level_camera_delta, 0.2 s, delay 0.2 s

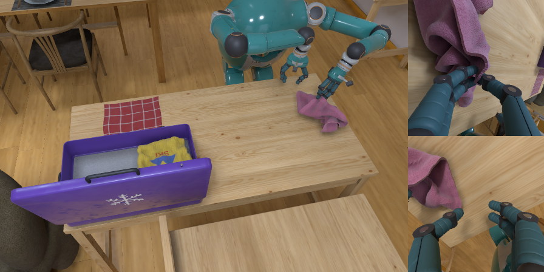R 414 986 1101, -1 100 0, -95 -1 30, 42, tips 0 -30 145, 12 29 147, -12 29 147. L 538 1012 1021, -47 82 -33, -76 -56 -32, 0, tips 0 8 146, 12 -5 147, -12 -4 147. Base. Camera 1097, 1 79 61, 100 -1 0

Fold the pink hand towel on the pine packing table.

R500500500500500500501t500500500i500500500m500500500 L506486493514493512501t500468478i500524486m500526484 B500500500
